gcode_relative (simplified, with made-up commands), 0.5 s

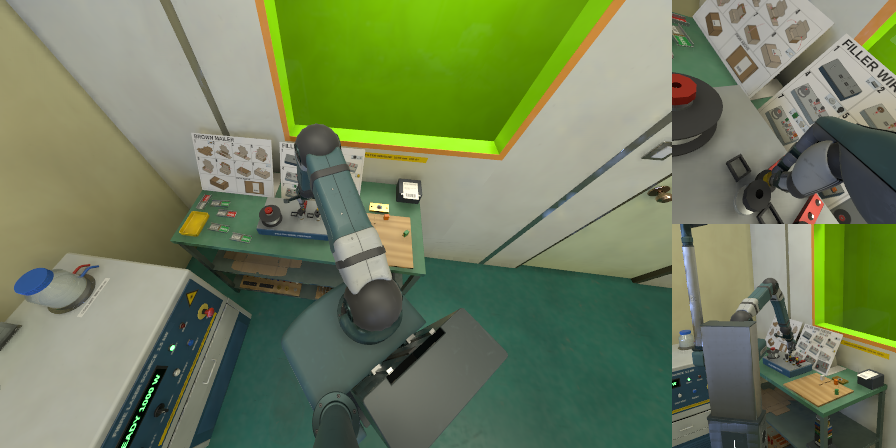R 642 -118 963, -4 11 -99, 93 -36 -7, 0, tips 14 40 124, 17 50 125, 6 43 71. Base. Head -35 56. Camera -1 133 1797, 46 -32 -83, -57 -82 0

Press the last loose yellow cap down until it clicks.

G91 G1 X-0.2 Y-0.5 Z-10.5 A0.0 B0.0 C0.0 S0.1
M100 (thumb) -0.5 -2.5 0.7
M100 (index) 0.2 -1.3 -0.5
M100 (middle) 0.0 0.0 1.3
